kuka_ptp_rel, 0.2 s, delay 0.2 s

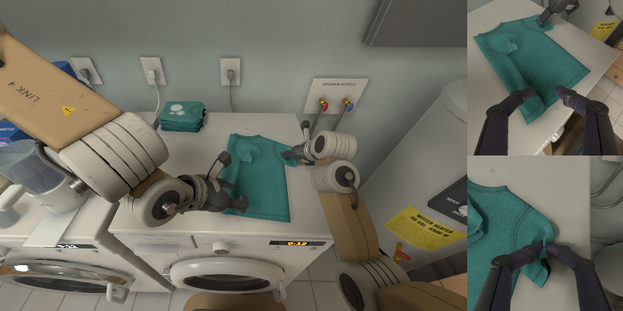R joints 28 -6 -13 96 18 -82 76, 569 -175 13, 64 12 -76, 17 -98 -1, 0, tips 0 -9 144, 0 8 143. L joints 114 9 -109 135 -56 -38 -101, 355 13 93, 51 -46 -73, -67 -75 1, 30, tips 0 23 146, 0 -23 147. Torso joints 458. Base. Head 3 46. Camera 105 4 478, 69 4 -72, 5 -100 0

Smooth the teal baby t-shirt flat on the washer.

R: PTP_REL {A1 0.08, A2 0.00, A3 -0.07, A4 -0.08, A5 0.04, A6 0.00, A7 0.04}
R: GRIP(0.0)
L: GRIP(29.8)
